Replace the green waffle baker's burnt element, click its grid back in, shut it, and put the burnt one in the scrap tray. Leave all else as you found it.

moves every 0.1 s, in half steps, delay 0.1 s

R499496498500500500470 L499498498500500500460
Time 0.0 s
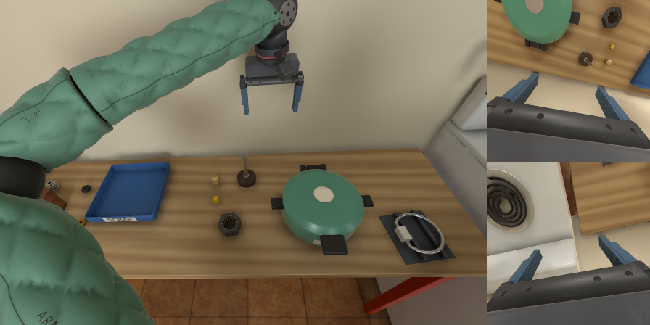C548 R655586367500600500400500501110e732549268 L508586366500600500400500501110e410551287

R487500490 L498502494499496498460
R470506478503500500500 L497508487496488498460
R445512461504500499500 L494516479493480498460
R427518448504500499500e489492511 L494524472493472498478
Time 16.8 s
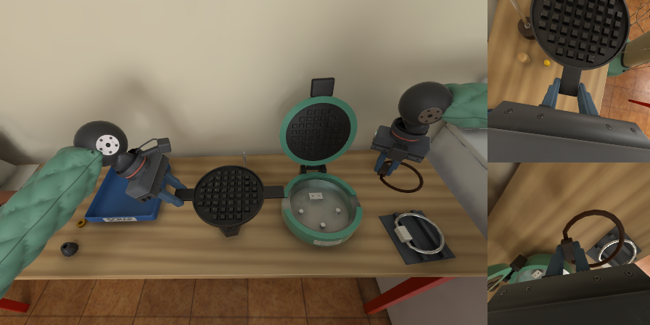C548 R586631349498600500590502456019e707575308 L449618325547588499499500400032e369598215

R511564521505466514500e518550497
R508564517505468514500
R504560509504478509500
R504548505504488505500
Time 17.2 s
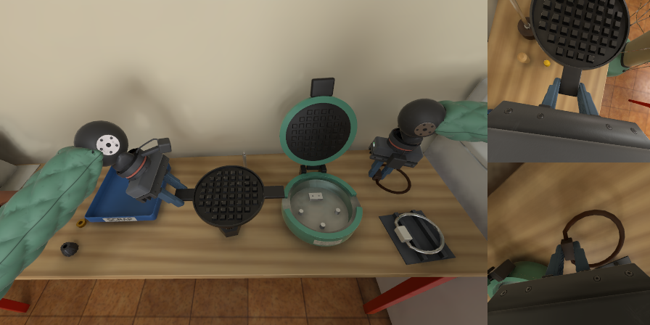C548 R587645353489599502597511476019e711585306 L450618325547588499499500400032e369598215

R503522500
hold
hold
hold
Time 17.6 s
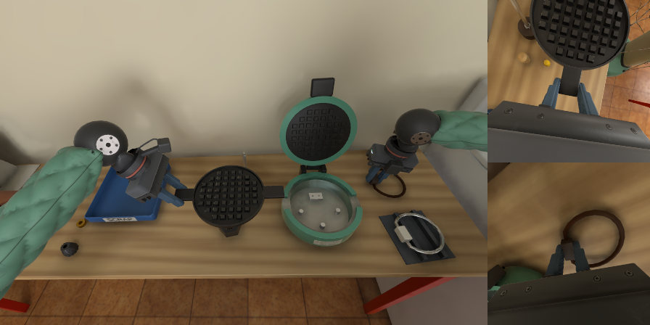C548 R588648354488599503597512478019e712587306 L449618325547588499499500400032e369598215

R502498499500500500521
hold
hold
hold
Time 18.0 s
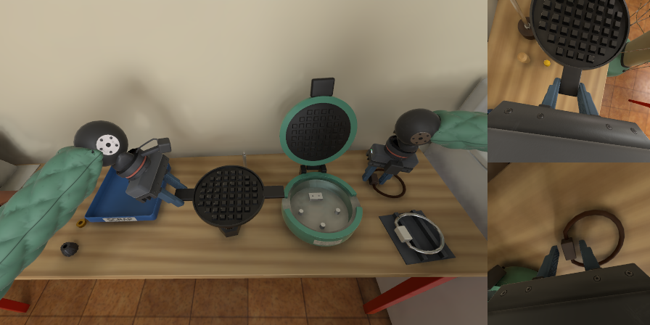C548 R588649354488599503597512478040e712587306 L449618325547588499499500400032e369598215

R503494498
R505478496
R508456497499498498500
R512430496498494491500e488462504
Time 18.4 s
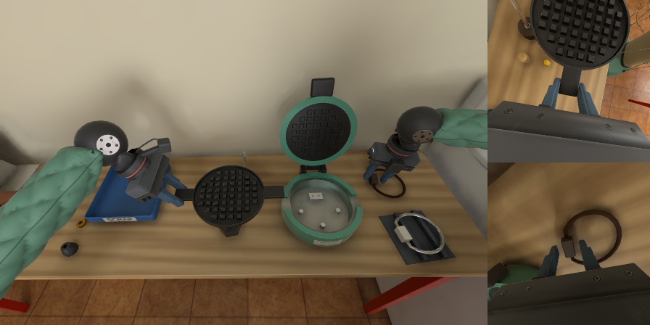C548 R588644354489599503597512479040e712585306 L449618325547588499499500400032e369598215

R514412489498488484500e478442507
R514416462498482484500
R510436431497482487500
R506466410500482493500
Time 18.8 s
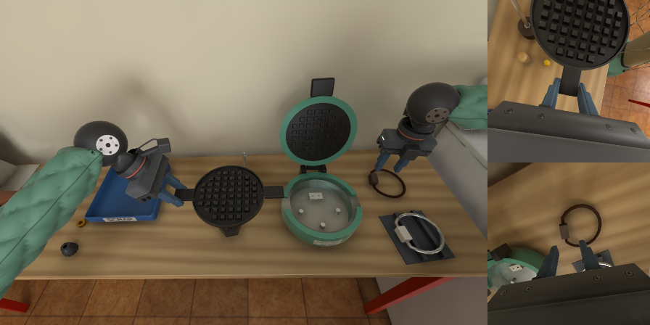C548 R590628346499600500599501490040e711574305 L449618325547588499499500400032e369598215

R502488400500484497500e510490490
R498500396499484498500e510494493
R496504397497484500500e506498495
R498516398498484501500e505506496
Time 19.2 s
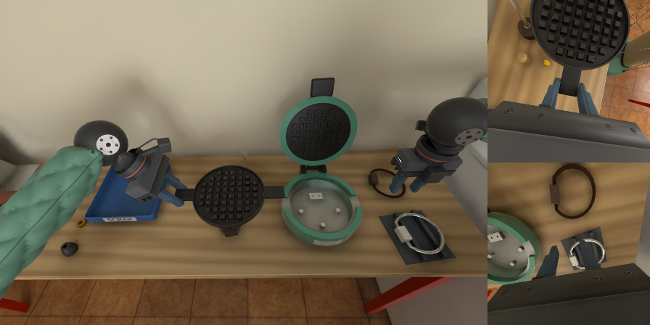C548 R590627325500600500600500502040e713572302 L449618325547588500499500400032e369598215

R499524403498484501500e504510499
R500524427498488501500
R499522450500492500500
R502512476
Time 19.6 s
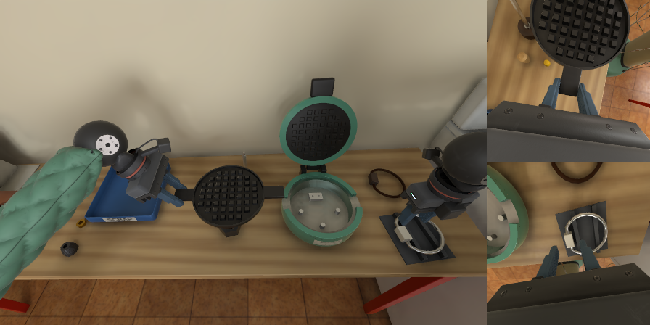C548 R589633309500600501599500511040e714574301 L449618325547588500499500400032e369598215

R501502492
hold
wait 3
R502500499
hold
